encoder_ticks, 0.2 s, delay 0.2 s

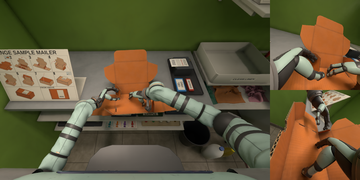R joints 35 25 -56 88 58 -56 14, 423 -12 893, 2 2 -100, 54 84 2, 81, tips 14 -5 103, 18 89 104, 4 89 105. L joints 0 14 -14 97 62 -39 42, 441 100 944, 18 -87 -46, -97 -22 4, 43, tips 13 -11 105, 18 -66 105, 4 -68 105. Torso joints 405. Base. Head 0 54. Camera 65 -1 1526, 57 0 -82, 0 -100 0
2445,2338,1413,3047,2706,1407,2207,81,14,-5,103,18,89,104,4,89,105,2045,2209,1886,3155,2753,1602,2530,43,13,-11,105,18,-66,105,4,-68,105,405,0,0,2048,2048,2668

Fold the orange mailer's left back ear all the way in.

2446,2328,1404,3019,2712,1412,2196,80,17,-6,103,18,90,105,5,96,106,2051,2213,1886,3146,2762,1605,2525,44,13,-11,105,17,-68,105,4,-68,105,404,0,0,2048,2048,2668
